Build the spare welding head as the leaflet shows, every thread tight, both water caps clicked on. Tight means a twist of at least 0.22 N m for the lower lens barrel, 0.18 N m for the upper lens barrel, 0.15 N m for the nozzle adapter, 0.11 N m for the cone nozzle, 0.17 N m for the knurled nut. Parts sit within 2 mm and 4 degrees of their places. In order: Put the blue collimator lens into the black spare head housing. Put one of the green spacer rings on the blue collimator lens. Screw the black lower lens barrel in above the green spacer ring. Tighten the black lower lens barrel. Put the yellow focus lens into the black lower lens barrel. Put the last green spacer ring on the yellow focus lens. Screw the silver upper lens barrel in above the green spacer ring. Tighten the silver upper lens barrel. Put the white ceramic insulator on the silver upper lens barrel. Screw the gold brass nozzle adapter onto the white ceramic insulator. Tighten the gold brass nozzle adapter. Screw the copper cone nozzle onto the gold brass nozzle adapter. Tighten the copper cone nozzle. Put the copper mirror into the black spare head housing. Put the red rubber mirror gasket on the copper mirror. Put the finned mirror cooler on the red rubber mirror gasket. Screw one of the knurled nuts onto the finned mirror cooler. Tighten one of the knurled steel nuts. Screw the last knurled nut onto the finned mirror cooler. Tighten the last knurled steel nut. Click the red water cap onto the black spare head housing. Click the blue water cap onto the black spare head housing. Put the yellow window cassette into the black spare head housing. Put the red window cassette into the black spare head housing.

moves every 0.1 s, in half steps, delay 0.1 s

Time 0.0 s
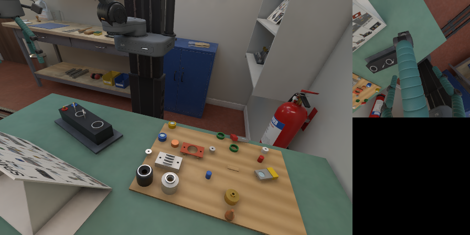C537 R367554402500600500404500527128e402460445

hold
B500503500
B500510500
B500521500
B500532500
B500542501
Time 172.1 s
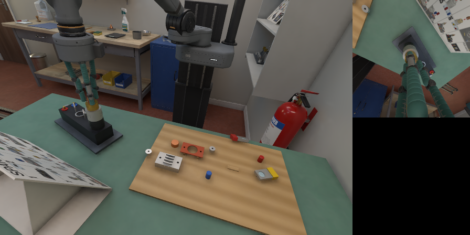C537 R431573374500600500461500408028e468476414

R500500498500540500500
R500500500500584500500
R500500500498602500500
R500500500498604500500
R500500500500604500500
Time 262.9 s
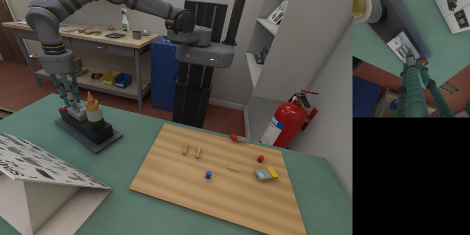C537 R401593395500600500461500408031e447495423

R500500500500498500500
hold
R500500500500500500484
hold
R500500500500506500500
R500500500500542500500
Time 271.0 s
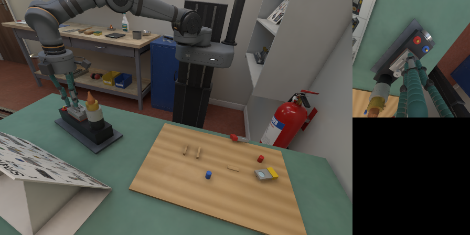C537 R401593395501600500427500568022e451501420

R498498500500604500500
R498498500500606500500
R498498500500604502500
R498498500500604502500
R498498500500602502500e507518497
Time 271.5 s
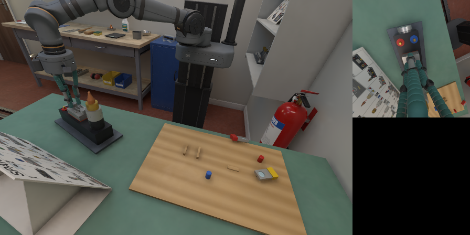C537 R401593395501600500517500599022e452505420

R498498500500602502500
R498498500500606502500
R498498500500606500500
R498498500500602500500
R498498500500602500500e504524499
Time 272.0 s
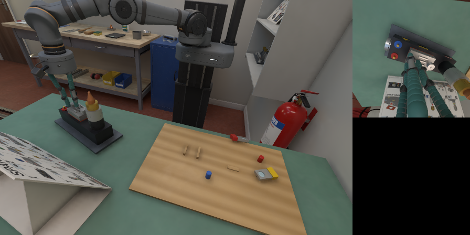C537 R401593395501600500591499542022e453509420

R498498500500604502500
R498498500502604502500
R500498500502604500500
R500498500500604500500
R500498500500602500500
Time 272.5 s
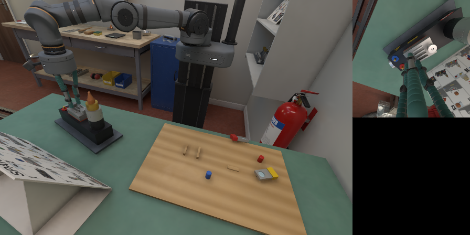C537 R401593395500600500586500448022e454515419

R500498500500598500510
R500498500500562500509
R500498500500516500500
R502500502500458500500e498502500
R500502500500414500500
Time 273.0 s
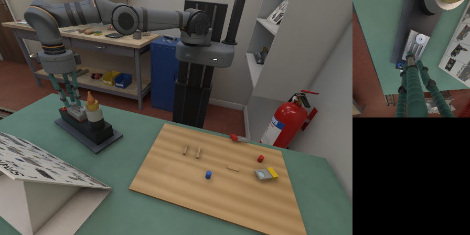C537 R401593395500600500549500413031e454518419

R500502500500396500500
R500500500500394500500
R500498500500392500500
R500500500500392500500
R502500500500392500500
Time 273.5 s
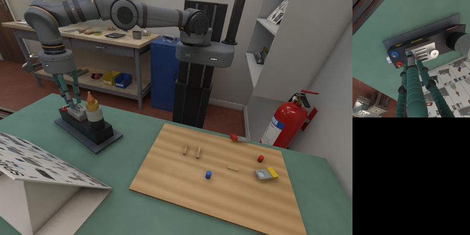C537 R401593395500600500600500491031e454513419

R500500500500394500500
R500500500500394500500
R500500500500392500500e500484502
R500500500500392500500
R500498498500392500500
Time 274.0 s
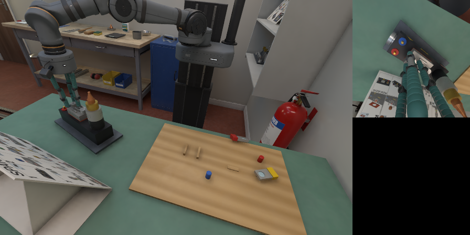C537 R401593395500600500560500580031e453508419

R500498500500394500500
R500500502500394500500
R500500500500394500500
R500500500500394498500e493492503
R500500500500394498500
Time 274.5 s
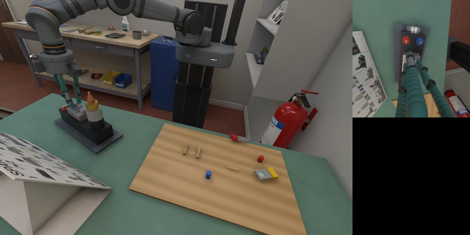C537 R401593395500600500465500594031e452503420

R498500500500394500500
R500500500500394500500
R502500500500394500500
R500500500500394500500
R500498500500392500500
